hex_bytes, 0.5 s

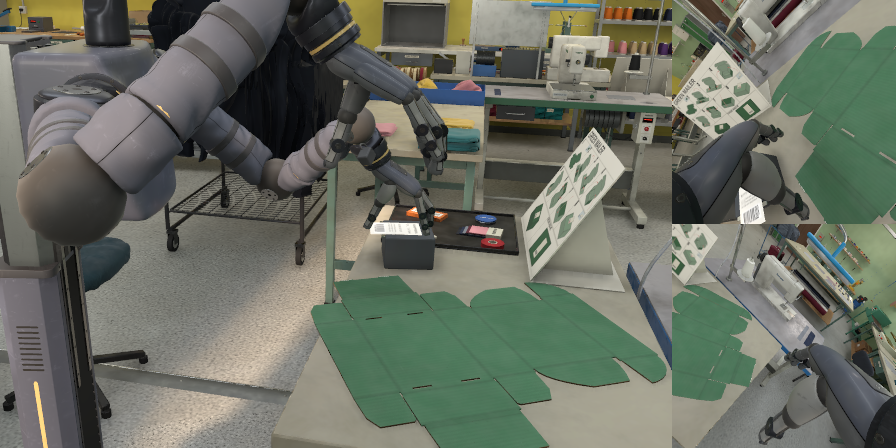R 58 189 747, 0 100 0, 100 0 0, 96, tips 15 -12 123, 21 106 124, 4 106 125, -13 107 122, -28 104 102. L 132 449 1240, -8 99 9, -100 -8 -1, 96, tips 15 12 123, 21 -106 124, 4 -106 125, -13 -107 122, -28 -104 102. Base. Camera 591, 1 34 94, 100 -2 0

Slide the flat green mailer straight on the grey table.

8008008008008008000008008008008008008008008008008008008008008008007BA81E8797E87F17F8000800800800800800800800800800800800800800800800800800800
